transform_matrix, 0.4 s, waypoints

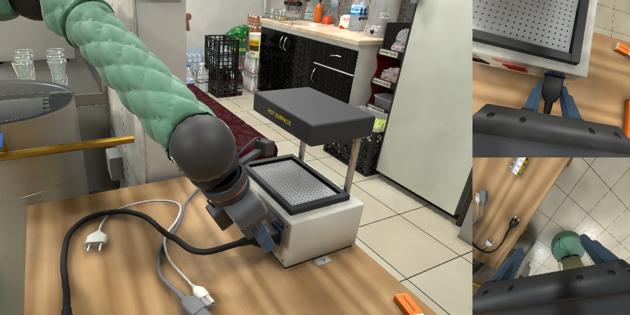R 629 126 285, 0 0 -100, 0 -100 0, 110. L 867 534 52, 39 32 -86, 64 -77 0, 33. Camera 919 49 435, -18 88 -44, 97 23 5
right matrix: 1.000 -0.001 -0.002 0.629 -0.001 -1.000 -0.002 0.126 -0.002 0.002 -1.000 0.285; gripper: 0.110
left matrix: 0.664 0.638 0.390 0.867 0.550 -0.770 0.323 0.534 0.506 0.001 -0.862 0.052; gripper: 0.033

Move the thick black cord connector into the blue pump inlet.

right matrix: 1.000 -0.001 -0.003 0.629 -0.001 -1.000 -0.003 0.127 -0.003 0.003 -1.000 0.285
left matrix: 0.662 0.640 0.391 0.866 0.552 -0.769 0.324 0.534 0.508 0.001 -0.862 0.054; gripper: 0.062
